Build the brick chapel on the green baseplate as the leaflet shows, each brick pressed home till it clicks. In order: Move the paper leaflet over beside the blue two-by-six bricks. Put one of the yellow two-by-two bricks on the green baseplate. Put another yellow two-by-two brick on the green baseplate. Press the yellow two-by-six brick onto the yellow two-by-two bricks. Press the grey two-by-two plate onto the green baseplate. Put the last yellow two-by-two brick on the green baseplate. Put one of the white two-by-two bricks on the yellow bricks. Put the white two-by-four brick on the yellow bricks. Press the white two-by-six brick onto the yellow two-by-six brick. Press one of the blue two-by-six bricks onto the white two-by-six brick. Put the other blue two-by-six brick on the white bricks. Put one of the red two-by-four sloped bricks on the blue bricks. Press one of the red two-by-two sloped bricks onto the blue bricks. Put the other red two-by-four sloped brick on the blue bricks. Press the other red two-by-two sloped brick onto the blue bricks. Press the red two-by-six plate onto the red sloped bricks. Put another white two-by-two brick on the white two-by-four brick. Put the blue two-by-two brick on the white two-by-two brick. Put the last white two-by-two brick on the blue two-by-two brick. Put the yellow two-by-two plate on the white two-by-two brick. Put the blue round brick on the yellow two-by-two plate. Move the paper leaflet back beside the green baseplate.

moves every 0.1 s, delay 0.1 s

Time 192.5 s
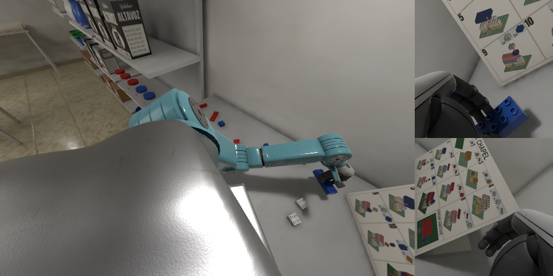C549 R612585182500600500587500549050t515514624i521580625m504579625e549540110 L613625313501600500400501492025t515473624i524433625m506433625e521599318 E578549

L454482522500498501500
L450491524500498501500t503474491i499515496m500513495
L449497524500497501500
L449500524i498514496
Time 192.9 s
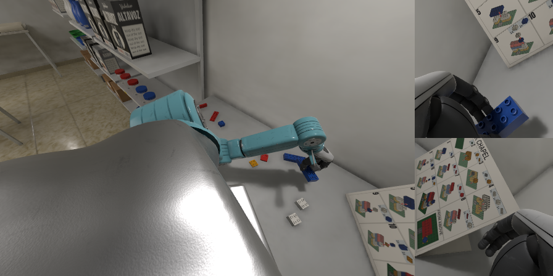C549 R612585182500600500587500549050t515514624i521580625m504579625e549540110 L594618322500600500401500489025t515473624i524433625m507432625e508602326 E578549

L449501524500498501500t502475491
L448501524500498501500e448499509
L448501525500497501500e447497505
L449501525e447494503
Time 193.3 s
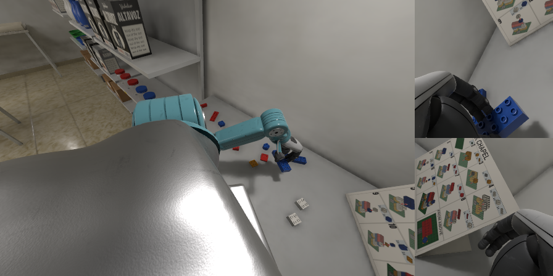C549 R612585182500600500587500549050t515514624i521580625m504579625e549540110 L572618332500600500401500485026t515473624i524433625m507433625e487602331 E578549

L449501524499498501500t503474491
L449501524500497501500
L449501524
L450501524500498500500
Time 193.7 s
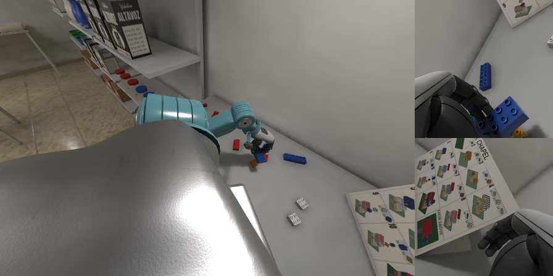C549 R612586182500600500587500549050t515514624i521580625m504579625e549540110 L550618342500600500402500482026t515473624i524433625m507433625e464599331 E578549

L450500524500498500500
L450500524500497501500e461487479
L449501524e465487477
L449501524500498501500
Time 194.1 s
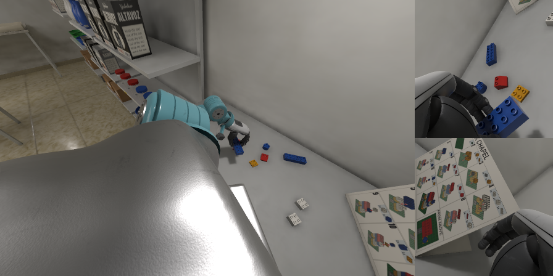C549 R612586182500600500587500549050t515514624i521580625m504579625e549540110 L529618352500600500402500479026t515473624i524433625m507433625e445593323 E578549

L450501524500498500500
L450501524500497500500
L450500524500497501500
L450500523500498501500
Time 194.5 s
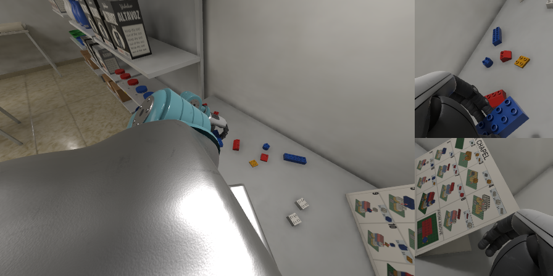C549 R612586182500600500587500549050t515514624i521580625m504579625e549540110 L505618364500600500403500475026t515473624i524433625m507433625e430585313 E578549

L450501523500498501500
L449501524500498500500
L449501524500498500500e493493494
L450502524500498501500
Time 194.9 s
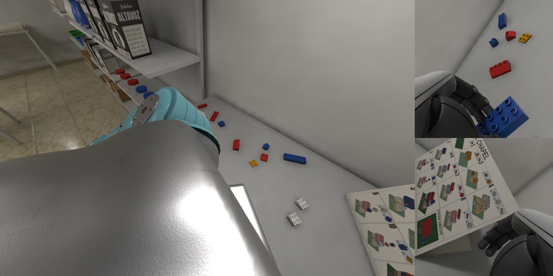C549 R612586182500600500587500549050t515514624i521580625m504579625e549540110 L485618372501600500404501473026t515473624i524433625m507433625e425581309 E578549

L451504523500497501500
L455507521
L463511518500498500500
L475513512
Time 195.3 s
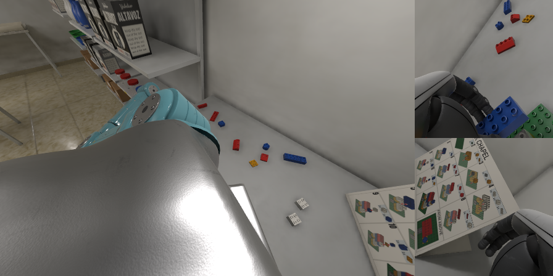C549 R612585182500600500587500549050t515514624i521580625m504579625e549540110 L465620382500600500405500470026t515473624i524433625m507433625e424578309 E578549

L487513506
L495509502
L499504500
hold
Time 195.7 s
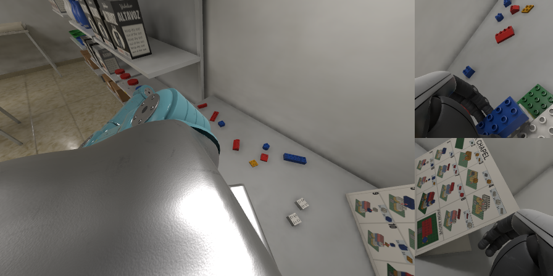C549 R612585182500600500587500549050t515514624i521580625m504579625e549540110 L460625384500600500405500469026t515473624i524433625m507433625e424578310 E578549

hold
hold
L500503499500499501500
L501505499
L501504499500499500500
